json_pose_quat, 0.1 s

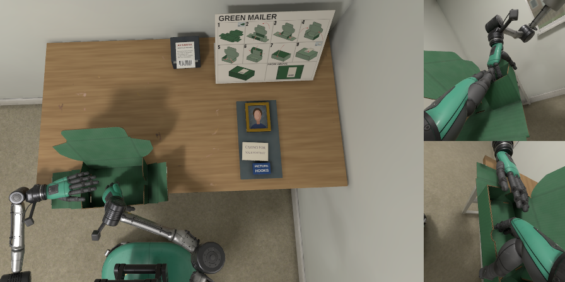R 491 -12 831, -9 -25 -96, 57 78 -25, 96, tips 16 -6 124, 21 104 125, 4 105 125, -13 105 122, -28 102 103. L 520 137 816, -3 -63 -78, -27 76 -60, 30, tips 55 -104 74, 27 -144 97, 4 -153 102, -17 -145 98, -38 -125 82. Base. Camera 526 -355 1928, 18 0 -98, 0 -100 0
{"right": {"position": [0.491, -0.012, 0.831], "rotation": [0.003, -0.303, -0.944, 0.132], "gripper": 0.096, "thumb": [0.016, -0.006, 0.124], "index": [0.021, 0.104, 0.125], "middle": [0.004, 0.105, 0.125], "ring": [-0.013, 0.105, 0.122], "little": [-0.028, 0.102, 0.103]}, "left": {"position": [0.520, 0.137, 0.816], "rotation": [0.060, 0.125, -0.935, 0.326], "gripper": 0.030, "thumb": [0.055, -0.104, 0.074], "index": [0.027, -0.144, 0.097], "middle": [0.004, -0.153, 0.102], "ring": [-0.017, -0.145, 0.098], "little": [-0.038, -0.125, 0.082]}, "base": [0.000, 0.000, 0.000]}

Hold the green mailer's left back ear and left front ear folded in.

{"right": {"position": [0.488, -0.017, 0.817], "rotation": [0.019, -0.300, -0.940, 0.160], "gripper": 0.092, "thumb": [0.015, -0.007, 0.124], "middle": [0.005, 0.098, 0.128], "little": [-0.028, 0.103, 0.102]}, "left": {"position": [0.516, 0.135, 0.798], "rotation": [0.053, 0.111, -0.939, 0.322], "gripper": 0.029, "thumb": [0.056, -0.104, 0.074], "little": [-0.040, -0.123, 0.085]}}
